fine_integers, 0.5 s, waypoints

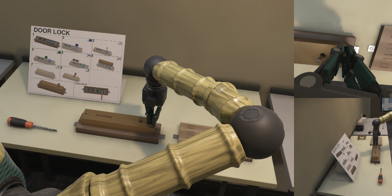R 651 -336 85, 2 0 -100, -5 -100 0, 7. Base. Camera -261 -536 910, 76 19 -62, 28 -96 5
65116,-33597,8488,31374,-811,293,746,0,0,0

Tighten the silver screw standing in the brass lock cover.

64539,-34600,8547,26936,-15988,351,0,5,1,0
